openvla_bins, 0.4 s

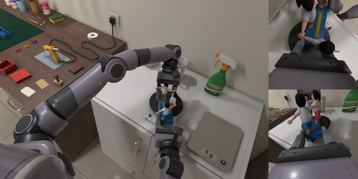R 130 125 724, 7 -57 82, 100 8 -3, 56. L 141 40 809, -9 95 31, -99 -11 4, 56. Camera 683, 4 -67 -74

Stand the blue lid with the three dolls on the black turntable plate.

127 130 132 128 128 128 146 127 130 132 128 128 128 145
